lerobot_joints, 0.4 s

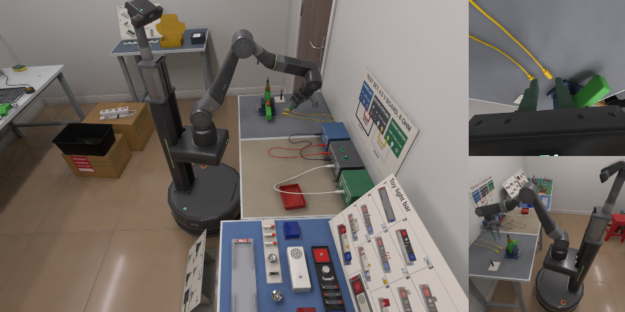R joints -15 40 66 22 91 -129, 542 150 874, -36 29 -89, -63 -77 0, 26. Torso joints 304. Base. Camera 562 -1129 1699, -21 70 -68, 97 23 -6
{"j1.pos": -14.6, "j2.pos": 40.2, "j3.pos": 66.1, "j4.pos": 22.0, "j5.pos": 90.8, "j6.pos": -129.1, "grip.pos": 24, "t1.pos": 303.8, "forward.pos": 0.0, "left.pos": 0.0, "turn_left.pos": 0.0}

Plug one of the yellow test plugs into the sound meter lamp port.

{"j1.pos": -20.4, "j2.pos": 41.4, "j3.pos": 65.1, "j4.pos": 16.8, "j5.pos": 94.4, "j6.pos": -142.3, "grip.pos": 24, "t1.pos": 303.9, "forward.pos": 0.0, "left.pos": 0.0, "turn_left.pos": 0.0}
